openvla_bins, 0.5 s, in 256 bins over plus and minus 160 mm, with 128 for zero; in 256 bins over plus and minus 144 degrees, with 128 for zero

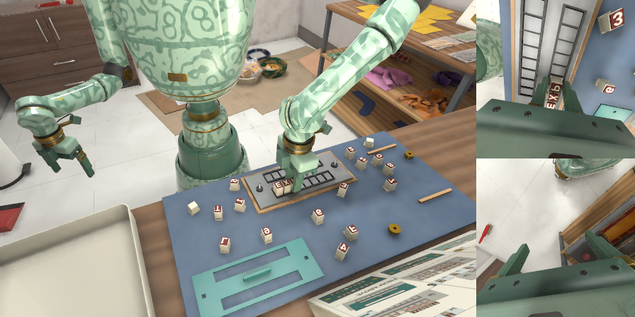R -504 36 850, 5 73 69, 97 11 -19, 110. L 139 60 709, 5 72 69, 35 63 -69, 29. Base. Camera 585, -5 -73 -69

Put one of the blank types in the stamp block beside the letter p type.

128 128 128 128 128 128 255 121 111 111 128 129 129 67 128 128 128
